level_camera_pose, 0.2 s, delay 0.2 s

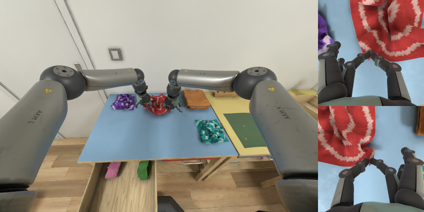R 80 548 552, 0 95 31, 100 0 0, 0, tips 0 -14 146, 23 77 145, 0 4 148, -23 83 144. L -93 550 579, 8 96 27, 97 -1 -25, 0, tips 0 8 145, 23 -77 145, 0 -7 147, -23 -77 146. Base. Camera 1409, 0 69 72, 100 0 0
R520637388500595531600500500000t500500500i500500500m500500500r500500500 L477638395508596527597499475000t500500500i500500500m500500500r500500500 B500500500

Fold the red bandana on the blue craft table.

R521623379504596528599500486000t500519491i500501500m500472484r500504497 L475624388507596527597499477000t500485493m500525486r500501500
